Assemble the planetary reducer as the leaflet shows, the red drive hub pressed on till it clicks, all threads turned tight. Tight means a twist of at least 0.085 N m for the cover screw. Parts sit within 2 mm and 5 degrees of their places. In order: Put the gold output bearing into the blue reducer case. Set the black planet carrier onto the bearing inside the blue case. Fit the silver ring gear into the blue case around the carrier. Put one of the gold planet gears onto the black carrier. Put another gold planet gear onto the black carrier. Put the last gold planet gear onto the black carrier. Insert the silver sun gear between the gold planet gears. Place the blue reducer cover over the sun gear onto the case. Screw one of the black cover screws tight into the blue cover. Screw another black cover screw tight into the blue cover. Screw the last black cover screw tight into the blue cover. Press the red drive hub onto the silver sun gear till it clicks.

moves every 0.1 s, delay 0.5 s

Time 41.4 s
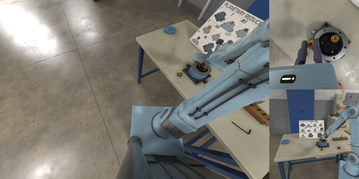C565 R607612356515574565598500478019e563515281

hold
hold
R502501508
R504502516501499500500
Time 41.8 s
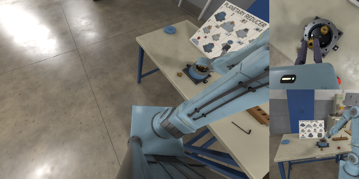C565 R611614348520574564595500470019e562514278

R505505516
R503507511500499500500
R502507506
R501508502
R500508500
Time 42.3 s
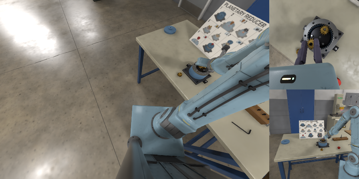C565 R612615351520574564595500470019e565515281

R500509500
R500511500
R500512499501500500500
R500508499
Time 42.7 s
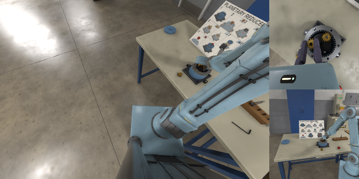C565 R613617355519574564596500471019e567516285

hold
hold
R500501500499500500510
R500500500499500500508
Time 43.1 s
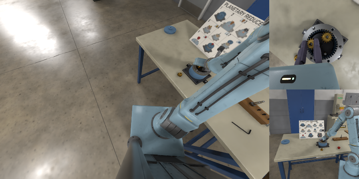C565 R613621355519574564596500471019e569517288

R501500499
R501498499
R501490500
R499482500500499500507
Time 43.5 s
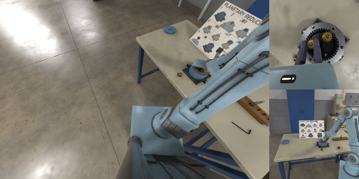C565 R613623355519573565596500471019e570518289

R492482497500494500500
R484486493499487500500
R475499489498481500500
R469511487497476500500
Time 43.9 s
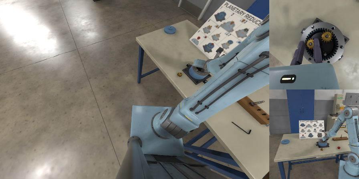C565 R614623355519574565596500471027e570518289

R466516487497474500500
R467516486497474500500e509502500
R471516488498476500500
R478517490498480500500
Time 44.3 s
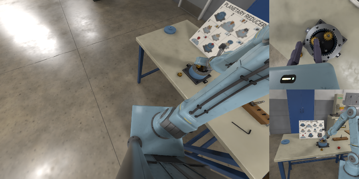C565 R610616354513574566598500481034e566515282

R485518494499488500500
R493517497
R498511499
R499504499
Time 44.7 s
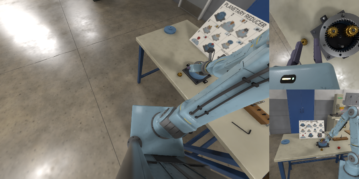C565 R595622347486577562597500522034e569516282

hold
hold
R497505506
R493510512
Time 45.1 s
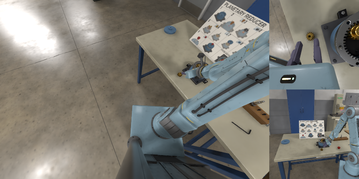C565 R589629345477578559593500536034e573518285

R492512513
R494512509
R496512506
R497511503
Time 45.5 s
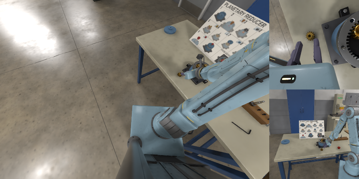C565 R589629344477578559593500536034e573518285

R499506500
hold
R500500500
R500500500500500500466
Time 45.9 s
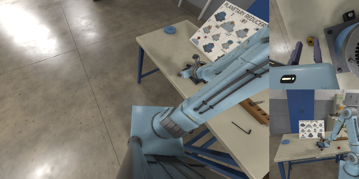C565 R586635349477578559593500536034e577521292

hold
R500500500
hold
hold
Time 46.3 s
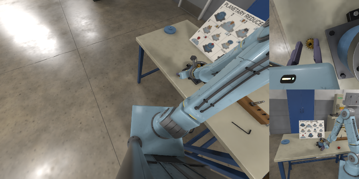C565 R585637350477578559593500536034e578522294

hold
hold
hold
R500491500
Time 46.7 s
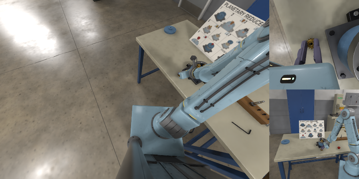C565 R585637350477578559593500536019e578522294

R500481500
R501469499
R504461498500501500500
R513462495500507500500
R525468492500514500500
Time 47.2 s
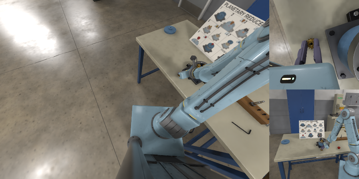C565 R585637350477578558593500536019e578522294

R535475488500520500500
R542479485500524500500
R545480485500525500500
R543483485500524500500
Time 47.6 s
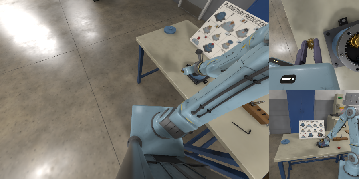C565 R587623349478578559594500535019e569516284

R534493487500520500500
R525505491500515500500
R515513495500508500500
R506515498
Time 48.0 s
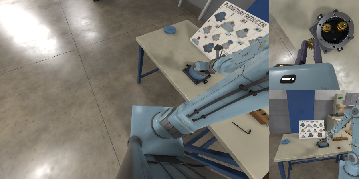C565 R603612344498578563600500504019e562513275

R501510499
hold
hold
hold
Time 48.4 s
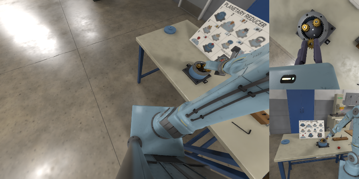C565 R617611339514578561597500477019e561513273

R502501509500501500500
R503502517501502499500
R503505517
R502507511501501499500
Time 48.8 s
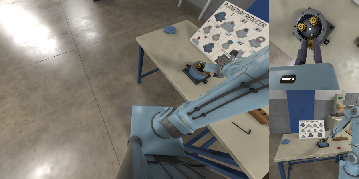C565 R617614338515578561597500476019e565514275

R502508506
R501508502
R500508499
R500509499
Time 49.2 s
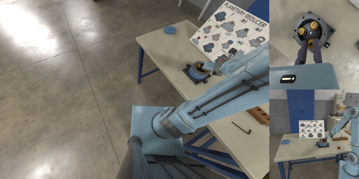C565 R618615343517577561597500474019e567515278

R500511499
R500514499
R500514499
hold
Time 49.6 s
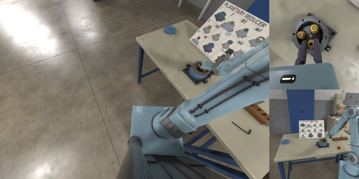C565 R619619345517577561597499474018e569516281

hold
R499508498
R499503498
R499498498
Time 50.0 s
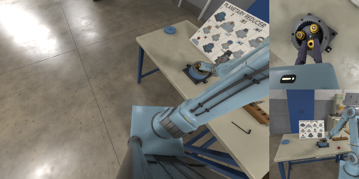C565 R619620346518575564596499474018e571516283

R500494499
R500493499
hold
hold
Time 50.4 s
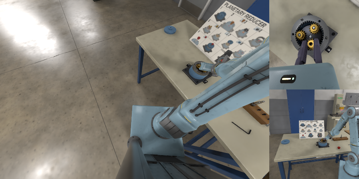C565 R619620345518576563596499474018e570516282

hold
R499500499502502500500
R499500499503504500500
R499500499505506499500
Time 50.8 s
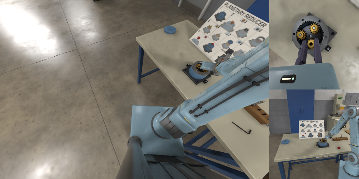C565 R619618345517577562597499474018e569516281

R500500499506508499500
R500500499506507499500
R500500499504505499500
hold
hold
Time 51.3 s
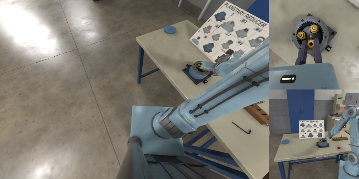C565 R619618345519575563596500471018e569516281

hold
R501503500e505501500
R501505500
R501506500
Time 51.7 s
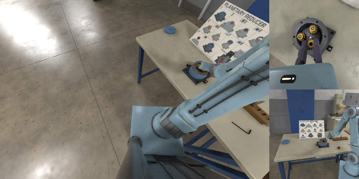C565 R619618344527570566592501462018e567515281

R500506500
R500508500500501500500
R500510500
hold
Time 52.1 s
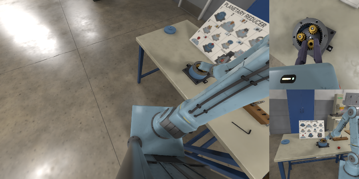C565 R619619344527570566592501461018e568516281

R500502500
hold
hold
R500501500499500501510
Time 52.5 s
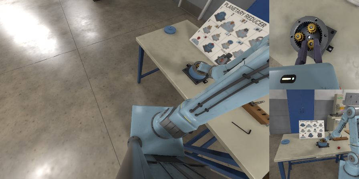C565 R619622344528570566592501461018e570517284

R500500500499500501508
hold
R501498499
R501491499
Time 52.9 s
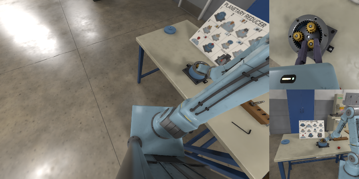C565 R619623344528570566592501461018e571517285

R501483499
R507478493500501500500
R515478485500503500500
R525487474499505500503
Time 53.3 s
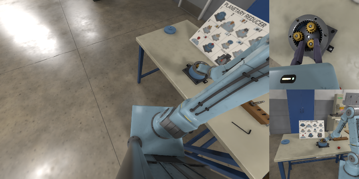C565 R619623344527570566592501461026e571517284

R532498467499507500500
R537504463499508500500
R537504462499508500500
R536504463499508501500
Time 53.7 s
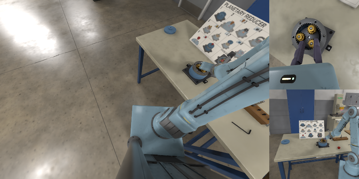C565 R621615342528570565591501459026e566514277

R536504463499508501500
R536504463499508500500
R536504463499508500500
R535504463499508500500e521506494
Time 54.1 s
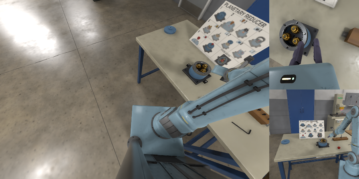C565 R635614327535571561587501450029e570515274

R536504462499508500500e522507493
R536504463499508500500e522508494
R535504464499508501500
R533504465499507501500
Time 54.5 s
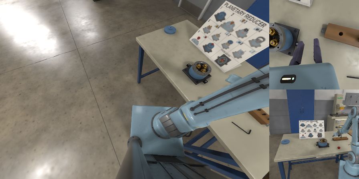C565 R649616313540572556581501441029e576516274

R530503468499506500500
R522502477499505500500
R514501485
R507501492500502500500
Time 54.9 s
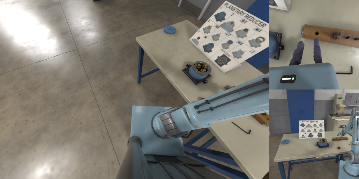C565 R665618297546573550573500432029e586520271

hold
R500500501
hold
hold
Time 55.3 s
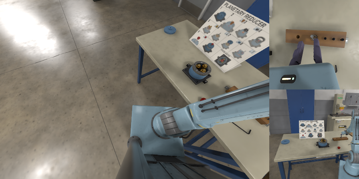C565 R677619284550574545567500426029e594523270

hold
R502505507
R504509513
R504512513
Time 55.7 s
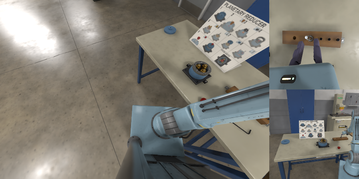C565 R679619282550574544566500424029e595524269

R503512508
R501512505
R500511503
R500506501
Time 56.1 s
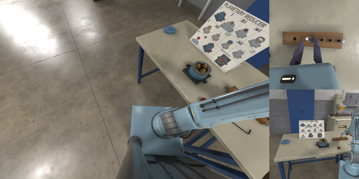C565 R680622284550574544566500425029e597525271

hold
R500500500
R500500500500500500471
hold
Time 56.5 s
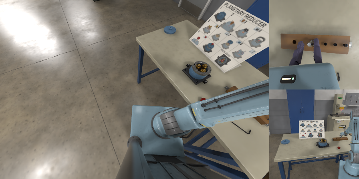C565 R681626287550574544566500425029e600527272

hold
hold
hold
hold
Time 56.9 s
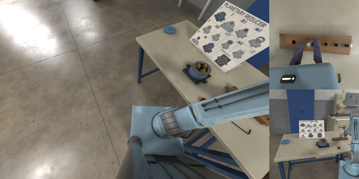C565 R681627287550574544566500425028e601528272

hold
hold
R500491500
R499481501
